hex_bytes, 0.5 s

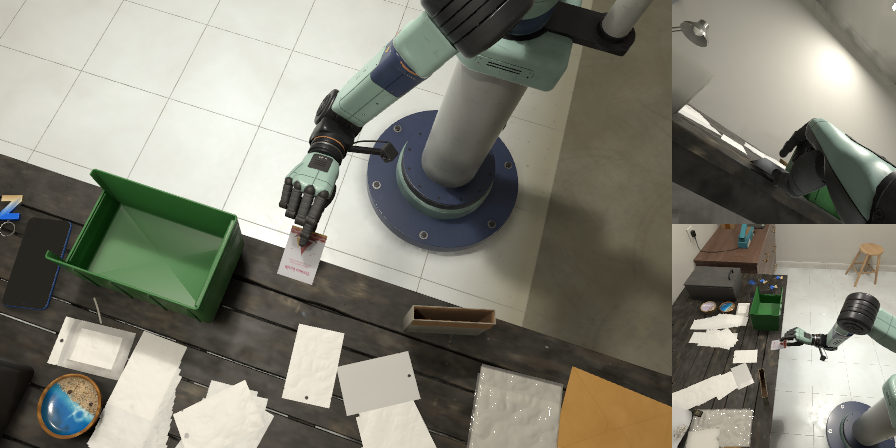R -21 869 304, -27 47 -84, -14 -89 -44, 10, tips 15 29 124, 15 65 125, 6 43 74, -10 40 66, -21 39 60. Camera 902, 3 94 35, 100 -3 0

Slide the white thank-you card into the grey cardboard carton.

800800800800800800F9A80183380080F7B3802800800800800800800800800800
